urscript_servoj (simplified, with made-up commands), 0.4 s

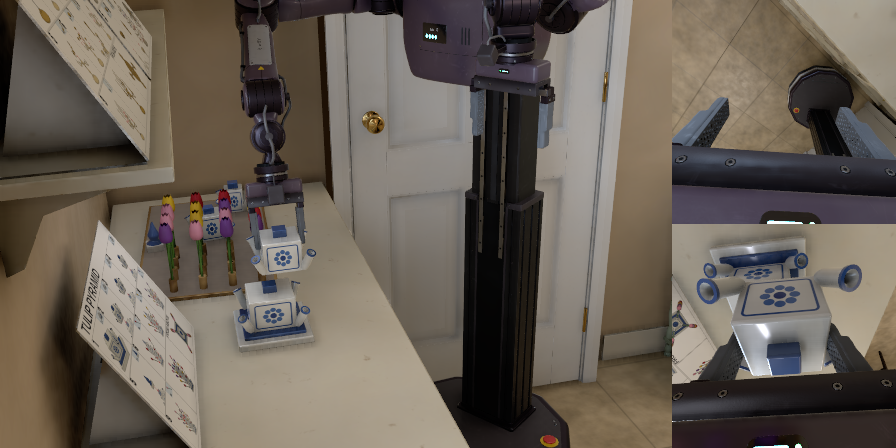R joints 87 32 -116 84 -45 1 90, 558 -112 181, 17 24 -96, -80 60 1, 78. L joints -24 131 28 110 -73 33 133, 445 335 453, 0 0 -100, 0 -100 0, 110. Torso joints 926. Base. Camera 1561 990 852, -67 -63 -40, -67 74 -5
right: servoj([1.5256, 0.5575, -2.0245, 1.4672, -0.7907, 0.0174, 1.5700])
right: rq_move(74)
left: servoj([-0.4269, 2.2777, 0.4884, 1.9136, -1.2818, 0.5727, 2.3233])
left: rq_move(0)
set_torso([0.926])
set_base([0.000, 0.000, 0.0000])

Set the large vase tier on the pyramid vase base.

right: servoj([1.5085, 0.5248, -2.0161, 1.4495, -0.7881, 0.0061, 1.5786])
right: rq_move(98)
left: servoj([-0.4252, 2.2763, 0.4882, 1.9159, -1.2824, 0.5722, 2.3241])
set_base([0.000, 0.000, 0.0002])
